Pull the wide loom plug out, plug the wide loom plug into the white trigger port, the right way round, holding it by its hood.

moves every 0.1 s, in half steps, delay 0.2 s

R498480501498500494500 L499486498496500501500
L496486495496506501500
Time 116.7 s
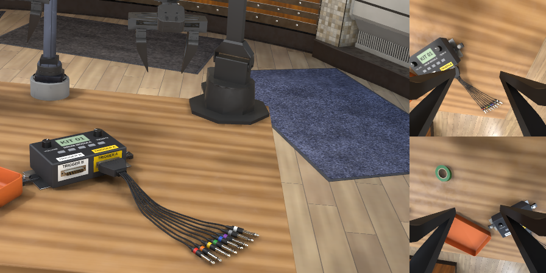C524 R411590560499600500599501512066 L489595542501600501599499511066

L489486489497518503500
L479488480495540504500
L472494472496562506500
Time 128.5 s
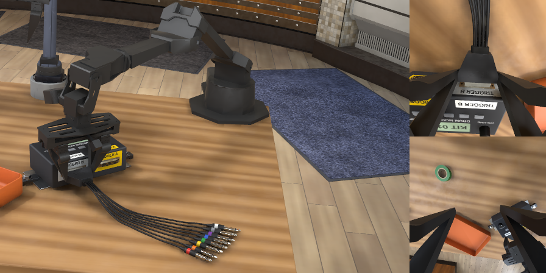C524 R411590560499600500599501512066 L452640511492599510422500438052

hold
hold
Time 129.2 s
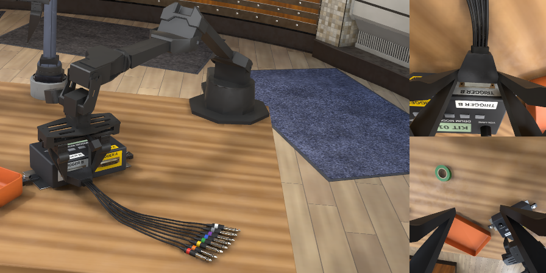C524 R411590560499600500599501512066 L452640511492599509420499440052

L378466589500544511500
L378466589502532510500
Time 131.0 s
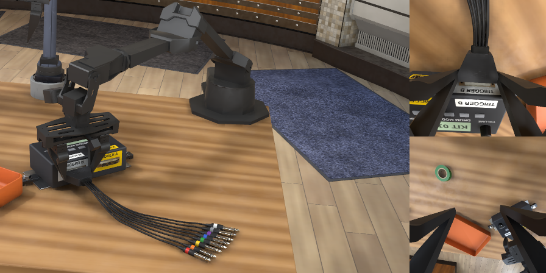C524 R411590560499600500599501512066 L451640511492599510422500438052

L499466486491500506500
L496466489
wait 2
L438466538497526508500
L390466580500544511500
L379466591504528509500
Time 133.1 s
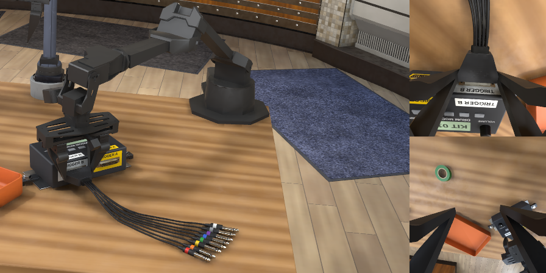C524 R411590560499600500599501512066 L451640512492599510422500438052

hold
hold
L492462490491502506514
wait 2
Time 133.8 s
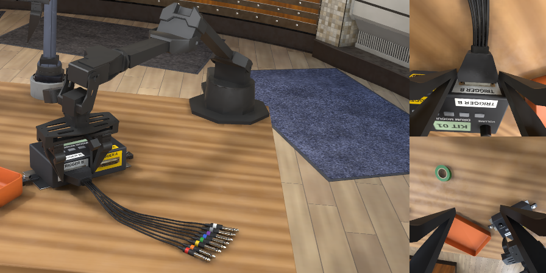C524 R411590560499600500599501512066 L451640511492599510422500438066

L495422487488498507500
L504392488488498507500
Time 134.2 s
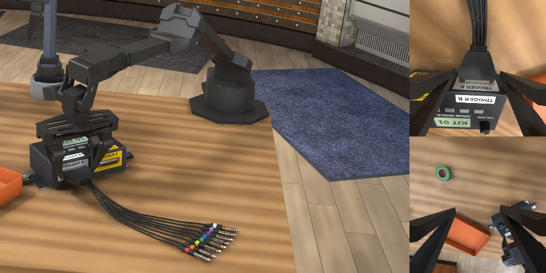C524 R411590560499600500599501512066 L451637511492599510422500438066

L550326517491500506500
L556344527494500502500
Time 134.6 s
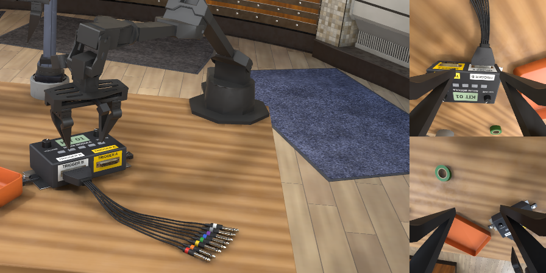C524 R411590560499600500599501512066 L458616514491599509422499438066

L519436514493500505500
L509452507
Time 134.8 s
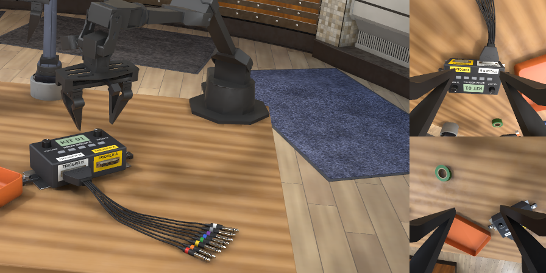C524 R411590560499600500599501512066 L461612515492599509422499438066

hold
hold
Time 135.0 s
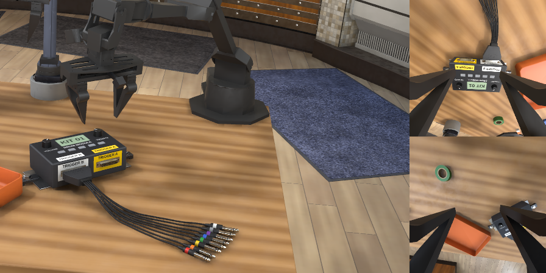C524 R411590560499600500599501512066 L461611516492599509422499438066

hold
hold
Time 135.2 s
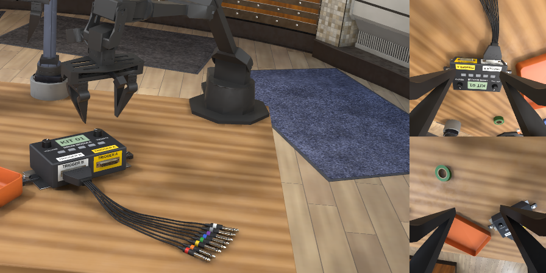C524 R411590560499600500599501512066 L461611516492599509422499438066

hold
hold
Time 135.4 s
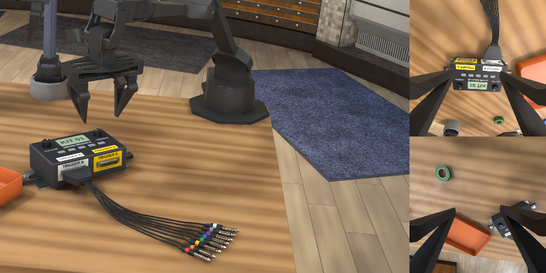C524 R411590560499600500599501512066 L461611516492599509422499438066

hold
hold
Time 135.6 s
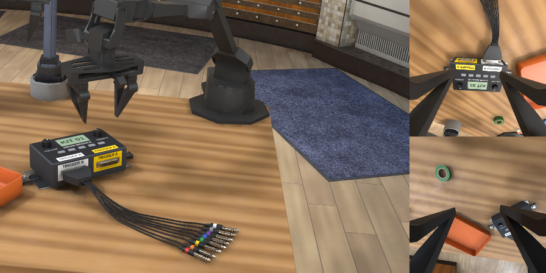C524 R411590560499600500599501512066 L461611516492599509422499438066

hold
hold
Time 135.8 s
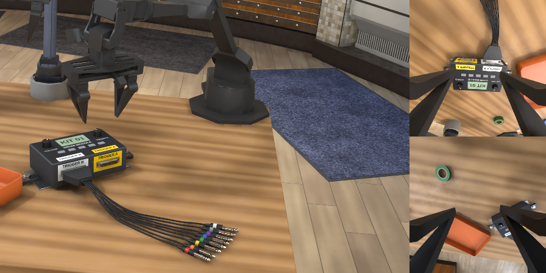C524 R411590560499600500599501512066 L461611516492599509422499438066

done
